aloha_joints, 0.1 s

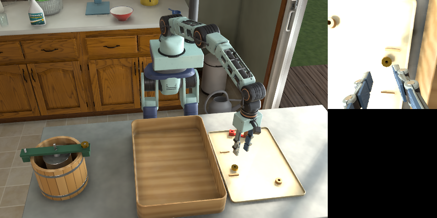R joints -15 70 2 38 -3 72 -3, 699 186 131, 0 0 -100, 33 -94 0, 42. Torso joints 439. Base. Camera 1628 -274 1092, -78 11 -61, 14 99 0
[-0.260, 1.223, 0.042, 0.656, -0.046, 1.260, -0.051, 0.30, 0.439, 0.000, 0.000, 0.000]

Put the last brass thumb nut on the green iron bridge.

[-0.259, 1.225, 0.042, 0.659, -0.045, 1.255, -0.052, 0.30, 0.439, 0.000, 0.000, 0.000]
